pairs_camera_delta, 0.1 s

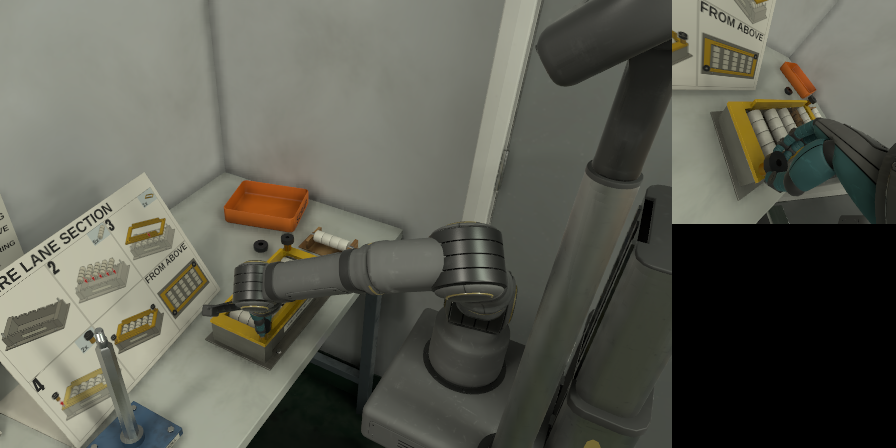R -133 183 992, -3 82 58, 3 -58 82, 21, tips 12 21 104, 21 55 105, 6 55 105. Base. Camera 1582, 3 -81 -58

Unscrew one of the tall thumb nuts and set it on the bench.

position x=-1 y=+0 z=-1 rotation rx=+1.0 ry=-27.7 rz=-19.7 grip=-15 thumb thumb_x=+2 thumb_y=+18 thumb_z=-5 index index_x=-2 index_y=-10 index_z=-3 middle middle_x=+0 middle_y=-8 middle_z=-3 | base forward=+0 left=+0 turn_left=+0.0
